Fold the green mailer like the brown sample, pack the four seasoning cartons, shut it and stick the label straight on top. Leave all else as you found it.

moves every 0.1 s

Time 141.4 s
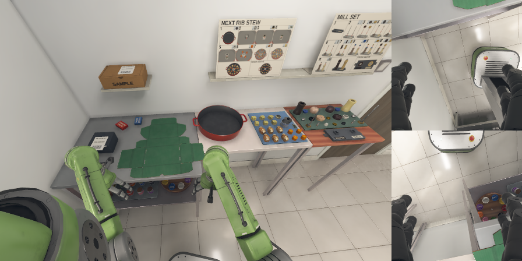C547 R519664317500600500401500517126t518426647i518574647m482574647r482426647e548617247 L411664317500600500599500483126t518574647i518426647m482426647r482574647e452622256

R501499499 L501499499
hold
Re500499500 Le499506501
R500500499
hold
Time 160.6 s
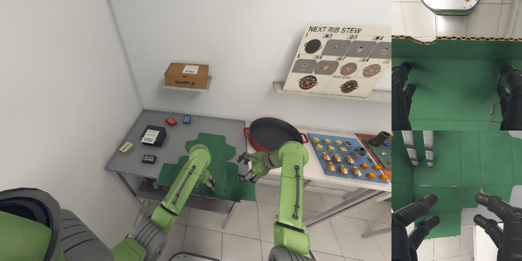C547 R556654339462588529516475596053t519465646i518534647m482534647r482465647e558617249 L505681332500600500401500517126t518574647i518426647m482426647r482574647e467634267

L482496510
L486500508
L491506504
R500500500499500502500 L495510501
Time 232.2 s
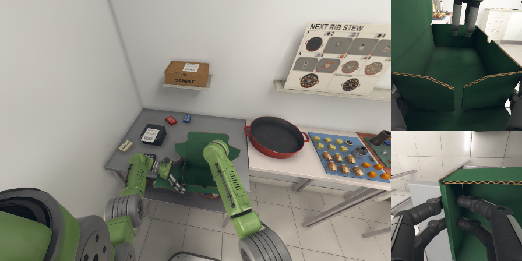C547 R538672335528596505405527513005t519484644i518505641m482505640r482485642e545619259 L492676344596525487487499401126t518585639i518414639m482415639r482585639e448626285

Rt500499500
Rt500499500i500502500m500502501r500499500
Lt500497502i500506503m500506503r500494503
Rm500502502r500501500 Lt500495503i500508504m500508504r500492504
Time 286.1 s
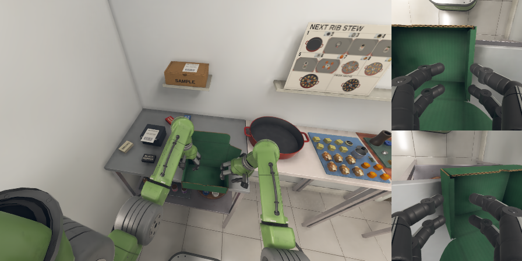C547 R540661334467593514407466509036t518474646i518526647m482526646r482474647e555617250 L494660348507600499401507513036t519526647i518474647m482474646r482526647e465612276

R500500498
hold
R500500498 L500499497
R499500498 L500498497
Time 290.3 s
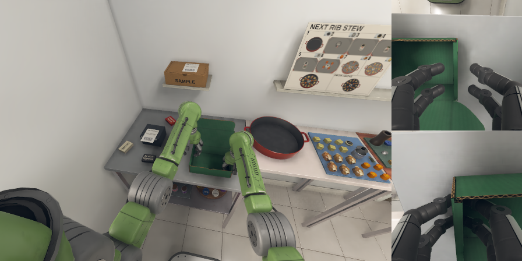C547 R548678354501599510401500517003t518492646i518511646m482512646r482493646e551618271 L495654364500600500401500517036t519526647i518474647m482474646r482526647e471605292

Rt500516492i500475487m500477488r500523488 L496501499500497500500t500503500i500497500m500497500r500503500
Rt500505498i500491497m500492497r500508497 L491502499501492500500t500508500i500491500m500492500r500508500
Rt500499500i500501500m500501500r500499500 L483504498502485501500t500513500i500486500m500487500r500513500
R500498499t500499500i500501500m500501500 L476505497502479501500t500514500i500485500m500485500r500515500
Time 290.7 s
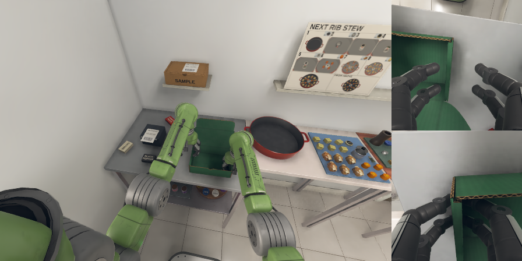C547 R548677354501599511401499517006t518490646i518512647m482513646r482491647e551618270 L490655364499600501400499502055t519536647i518465647m482465646r482535647e469606290

R500492499t500499500i500502500m500501500r500499500 L470506497502473502500i500489500
R500482499t500498499i500502499m500502499r500498499 L466507497503470502500
R500467499t500494500i500505500m500505500r500493500 L465507497504469503500
R500458499t500488500i500510500m500513500r500486500 L464507497503469503500
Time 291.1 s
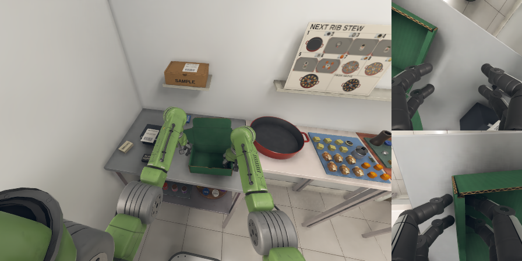C547 R548668354501599511401499517014t518486646i518516646m482517646r482487646e551616271 L477658363495600504408497461070t519543647i518457647m482457646r482543647e465608286

R500462499t500484500i500515500m500517500r500482500 L463506498503469502500
R501473499t500482500i500518500m500519500r500481500 L462506498503469502500
R507485500499500500500i500513500m500512500r500486500 L461507500503469503500
R516492501498500500500m500505500 L460508502503469503500
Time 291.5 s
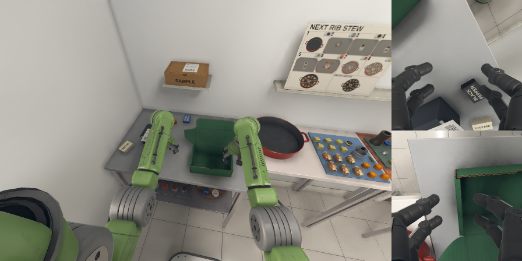C547 R550658355501599510401500517051t518467646i518533647m482536646r482467646e552611272 L461661363490599505434497425070t519543647i518457647m482457646r482543647e460609284

R530494503496500500500 L458511506503469503500
R541493505495499501500 L456514509503470503500
R546492505495498501500 L457516512503472503500
R545492505495498501500 L461515512503475502500
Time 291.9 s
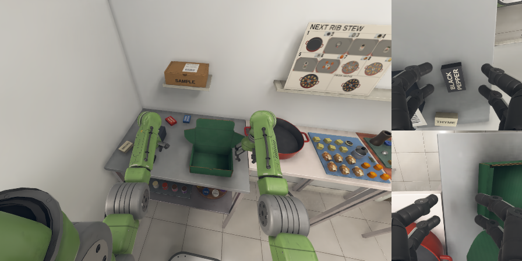C547 R566656357500600503401499515053t518466646i518535647m482536646r482465646e557606278 L443667367485599503471498404070t519543647i518457647m482457646r482543647e455609287

R536493503496499500500 L471511509503481502500
R524495501 L481506505502488502500
R511497499499500500500 L491502502
L497500500501499500500
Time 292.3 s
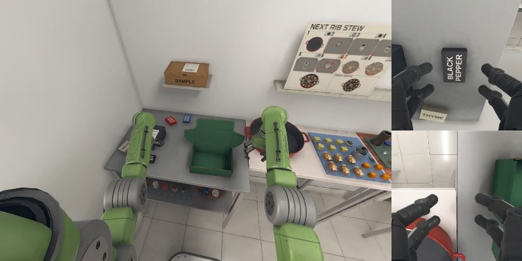C547 R575654358499600500401499514053t518466646i518535647m482536646r482465646e562603282 L435670369483599502486500401070t519543647i518457647m482457646r482543647e453609291

hold
hold
hold
hold
hold
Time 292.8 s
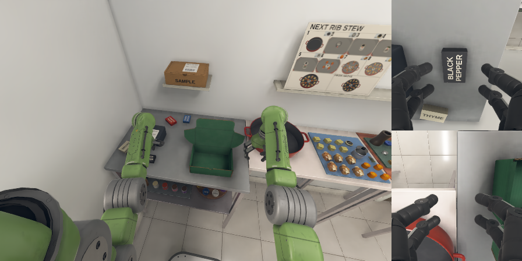C547 R575654358499600500401499514053t518466646i518535647m482536646r482465646e562603282 L436670370483599503486500401070t519543647i518457647m482457646r482543647e453609291

L501499499
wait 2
L500499499
hold
L500503499t500495500i500505500m500505500r500495500
L501510499
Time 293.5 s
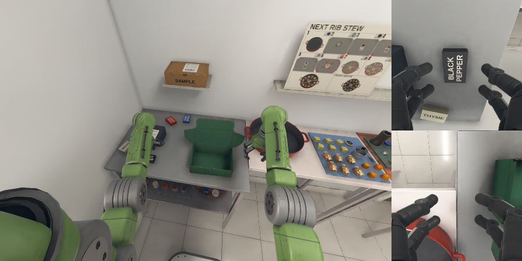C547 R575654358499600500401499514053t518466646i518535647m482536646r482465646e562603282 L436670370483599503486500401069t519542647i518457647m482457646r482543647e453610291

L500517500500499500500i500505500m500505500
L500521500t500498500i500504500m500504500r500497499
L499520499t500493499i500510499m500510499r500490498
L499516499t500499500i500501500m500501500r500499500
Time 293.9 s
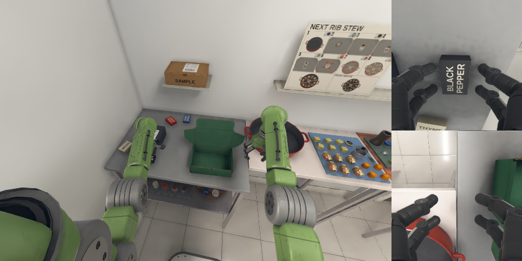C547 R575654358499600500401499514053t518466646i518535647m482536646r482465646e562603282 L436679370483599502487500401057t519537647i518464647m482464646r482537646e453612291

L499509499
hold
Li500495501
L500503498t499503500i500495501
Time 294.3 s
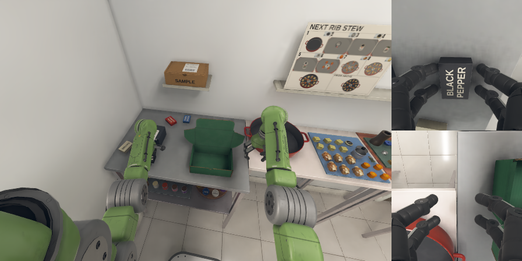C547 R575654358499600500401499514053t518466646i518535647m482536646r482465646e562603283 L435680371483599503487500401054t519536646i518466646m482463646r482537647e452613292

Li500494501
Lt500495500i500504501m500506500r500494500
Lt500488500i500511500m500511500r500489499
Lm500512500r500488499
Lt500495500i500504500m500504500r500496500
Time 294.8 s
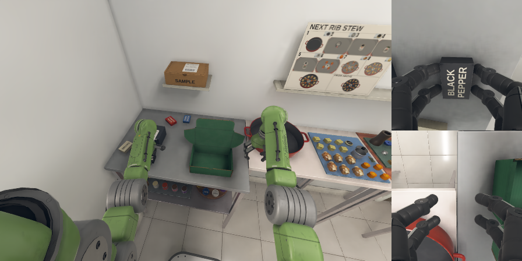C547 R575654358499600500401499514053t518466646i518535647m482536646r482465646e562603283 L435680371483599503487501401043t518529647i518471647m482471647r482529646e452613292

R500499499 Lt500497499i500505499m500505499r500494499
Lt500493498i500510497m500510497r500489497
Lt500491497i500514496m500513496r500486496
Li500513497r500487497
Lt500492498m500512497
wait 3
L500500498
L501496498
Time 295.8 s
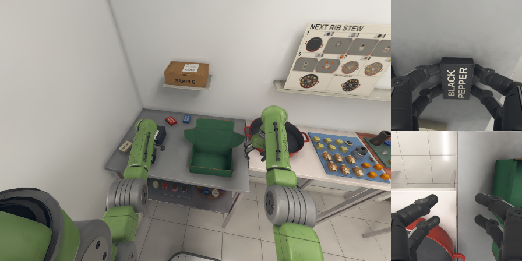C547 R575654358499600500401499514053t518466646i518535647m482536646r482465646e562603282 L435680370483599502487500401040t518528646i518472646m482472646r482528646e452613292

L502488498
L504477498500501501500
L512472498500505500500
L523473497500511500500
